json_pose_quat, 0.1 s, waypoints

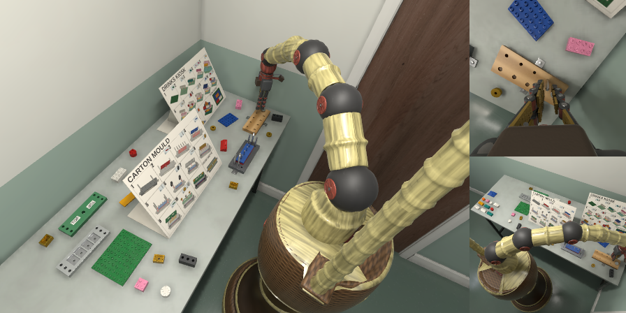R 587 -554 78, 0 0 -100, 70 -72 0, 17. Base. Camera 99 542 993, 31 -58 -75, -81 -58 11
{"arm": {"position": [0.587, -0.554, 0.078], "rotation": [0.001, 0.927, 0.375, -0.002], "gripper": 0.017}, "base": [0.000, 0.000, 0.000]}

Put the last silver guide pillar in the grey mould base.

{"arm": {"rotation": [0.003, 0.927, 0.375, -0.001], "gripper": 0.000}}
